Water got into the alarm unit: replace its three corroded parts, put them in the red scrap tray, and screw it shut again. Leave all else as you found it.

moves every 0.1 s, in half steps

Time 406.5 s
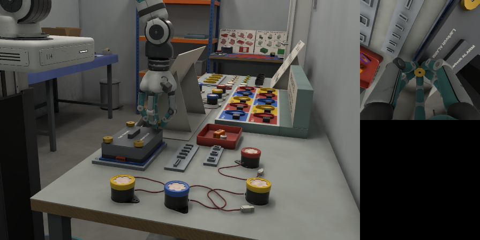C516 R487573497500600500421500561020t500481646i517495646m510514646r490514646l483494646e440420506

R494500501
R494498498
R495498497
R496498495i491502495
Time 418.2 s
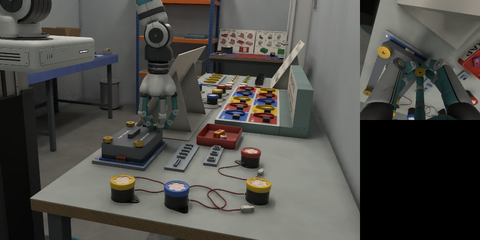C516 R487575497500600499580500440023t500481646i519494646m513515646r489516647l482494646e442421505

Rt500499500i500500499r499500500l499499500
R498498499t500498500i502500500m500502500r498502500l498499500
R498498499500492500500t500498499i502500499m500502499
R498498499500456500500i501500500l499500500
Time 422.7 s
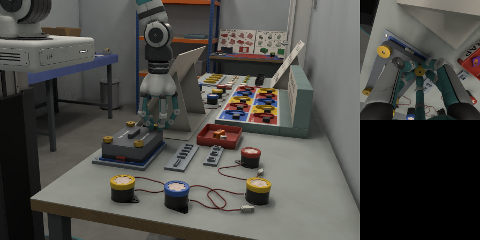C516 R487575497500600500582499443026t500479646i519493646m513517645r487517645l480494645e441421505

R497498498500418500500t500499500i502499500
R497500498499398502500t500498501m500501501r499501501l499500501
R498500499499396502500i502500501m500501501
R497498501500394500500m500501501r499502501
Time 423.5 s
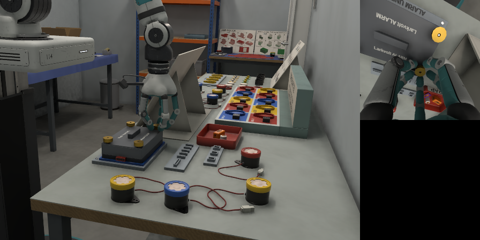C516 R487575497500600500567500575030t500477647i522493647m514519646r486519646l478493646e442421505

R498498499500394500500l499499500
R498498499500396500500
R498500499499396502500
R498500499500394500500
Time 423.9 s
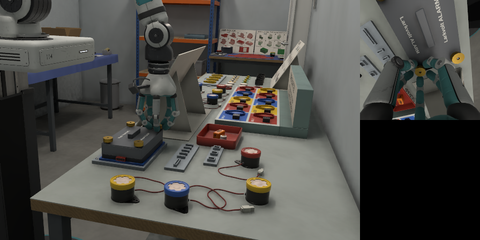C516 R487575497500600500505500600031t500477647i522493647m514519646r486519646l478493646e442422505

R497498498500394500500t500502500i498500500m499499500r501499500l501500500
R497498498500394500500t500505500i495501500m497497500r503496500l504501500
R497498501500402500500t500505500i495502500m497496500
R497498501500442500500t500504500i495502499m497496500r503496500l504502500
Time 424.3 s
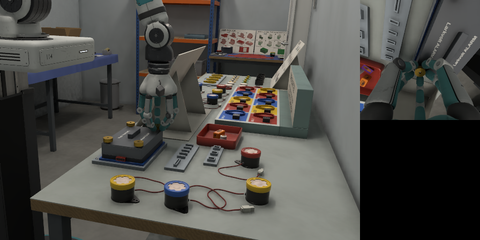C516 R487575497500600500428500569024t500481647i519494647m512516647r488516647l480493646e442422505

R498498499500490500500r502497500l504502500
R498498499500542500500t500504498i494501497m498496497r503496497l504502498
R498498499501582498500t500507496i490503494m495492494r506492494l508502495
R498498499499600497500t500508495i488504493m493491493r506491493l509502494
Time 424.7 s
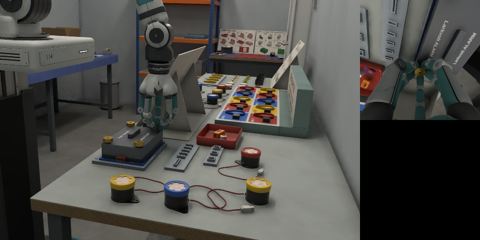C516 R487575497500600500445500583020t500482646i517494647m511515646r490515646l482495646e442422505

R498498499500604500500t500509495i487505493m493490494r506490494l510502494
R498496499500604500500t500509495i487506493m492489493r507488493l511503494
R498496499500604500500t500510495i486506492l512503494
R498496499500604500500
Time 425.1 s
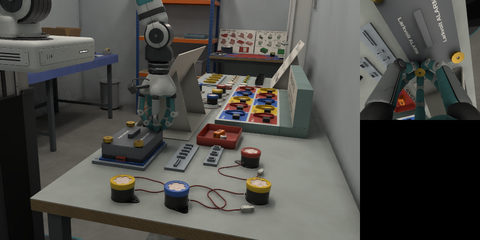C516 R487575497500600500518501598019t500483646i516494646m510515646r490515646l483494645e442422505

R498498499501604498500
R498498499501604498500l511503494
R498496499500604500500
R499496497500604500500
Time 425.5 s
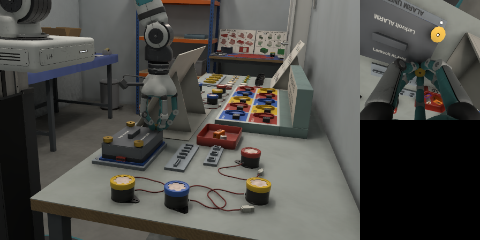C516 R487575497500600500581500559019t500483646i516494646m510515646r490515646l483494645e442422505

R499496497500604500500
R498496499501604498500
R498496499499604497500i487507492
R499496497500604500500
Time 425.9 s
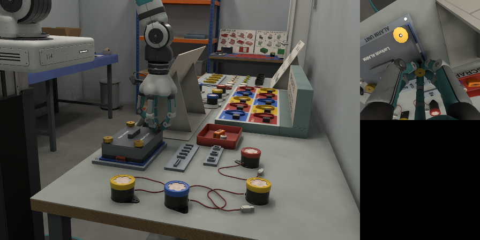C516 R487575497500600500599500486019t500483646i516494646m510515646r490515646l483494645e442422505

R499496497500598500500t500507496i490505494m494492495r505491494l508502495
R498498499500566500500t500503499i496502499m498497499r502497499l503501499
R498498499501528498500t500499500i500499500m501500500r500501500l500501500
R497496498501508498500m501500500l499500500
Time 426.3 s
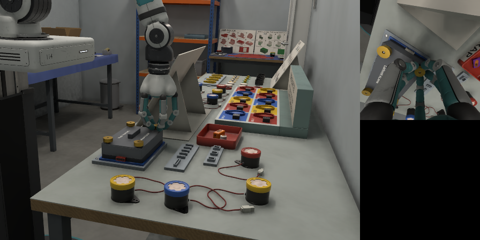C516 R487575497500600500581500441021t500481647i517493647m511515646r489515646l482494646e442422505

Ri501500499m500501499r500501499
R498498499t500500499m500501499r499501499l499500499
Rt500498500i502500500m501502500r498502500l498499500
R498498499500496500500t500497499i502500499l498499500
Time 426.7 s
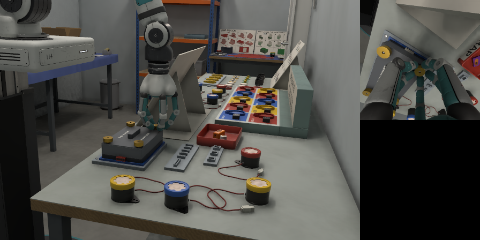C516 R487575497500600500581500441026t500479646i519493646m512517646r488517646l480493645e442422505

R498498499500464500500i502500500
R497498498500424500500t500498500i502500500
R497498498500402500500m501501501r499501501l499500501
R498498499500396500500
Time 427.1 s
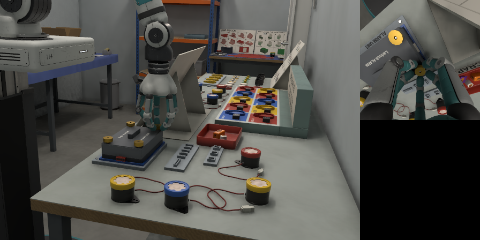C516 R487575497500600500600500492029t500477646i521493646m513518646r487518646l479493646e442421505

R498500499500394500500l499500501
R497500501499394502500i501500500m501501500
R496498499498394499500
R498498499500394500500
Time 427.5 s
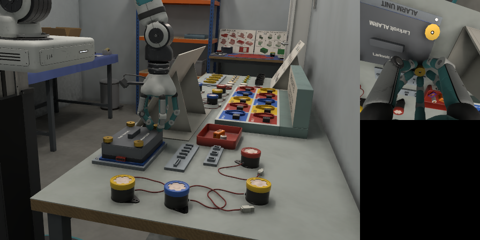C516 R487575497500600500576500564030t500477646i522493646m514519647r487519647l478493647e442422505

R498498499500394500500
R498498499500394500500
R497498498500394500500
R497498498500394500500
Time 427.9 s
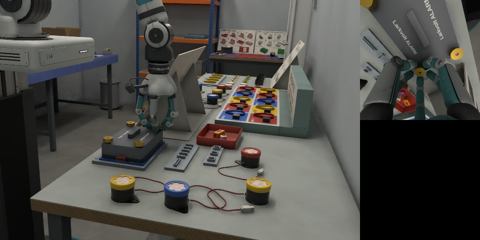C516 R487575497500600500509500600030t500477646i522493646m514519647r487519647l478493647e442422505

R498498499500394500500
R498498499500394500500m499499500r500499500l501501500
R498498499500394500500t500504500i496501500m497496500r503496500l504502500
R497500501500398500500l505502500
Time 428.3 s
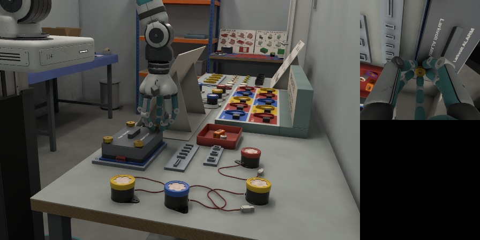C516 R487575497500600500437500577026t500479646i521493646m512517647r488517647l480494647e442422505

R497500501500432500500t500504500i496501500m497496500r503496500l505501500
R498498499500478500500t500500501i499500500m499499499r501499499l501500499
R497498498500534500500t500503498i495502497m497495496r504495496l506502496
R497498498499578497500t500507496i490504494m493490493r507490493l511504493
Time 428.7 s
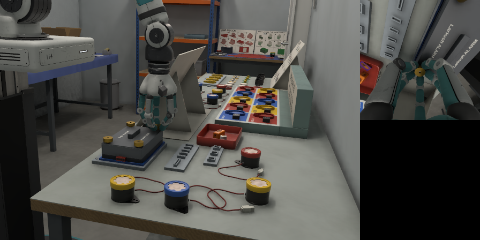C516 R487575497500600500435500576021t500481646i518494646m511515646r489515646l482495646e442422505

R498498499499598497500t500509495i487505492m491488492r509487491l514505492
R498496499500604500500l514504492
R499496497500604500500i488504494r508488493l513504493
R499496497500604500500m491490493
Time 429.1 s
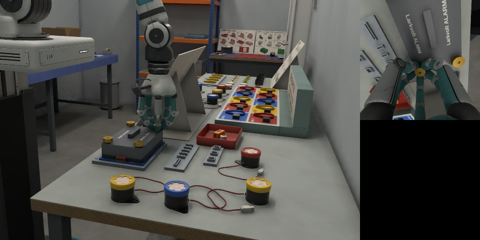C516 R487575497500600499505501600020t500482645i517494645m511514645r490514646l483495645e442422505

R498498499501604498500
R497498498501604498500
R497496498500604500500
R497496498500604500500
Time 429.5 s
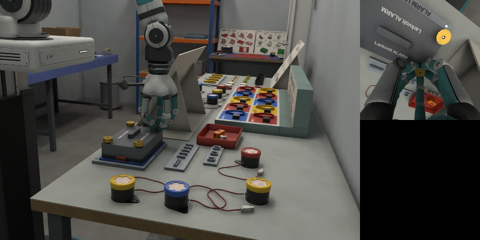C516 R487575497500600499573500569020t500482645i517494645m511514645r490514646l483495645e442422505

R498498499500604500500
R498498499501604498500
R498496499501604498500
R497496498500604500500
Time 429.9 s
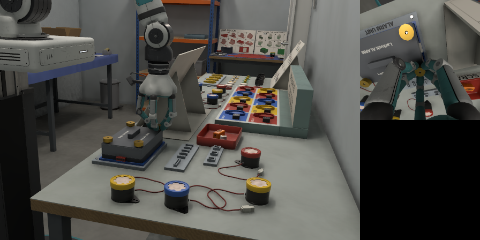C516 R487575497500600500600500499020t500482645i517494645m511514645r490514646l483495645e442422505

R498496499500604500500
R498496499500600500500t500507496i490503494m492492494r507490493l511503494
R498496499501572498500t500503499i496501498m497497498r503496498l505501498
R498496499501536498500t500499500i501500500m501500500r500501500l500501500
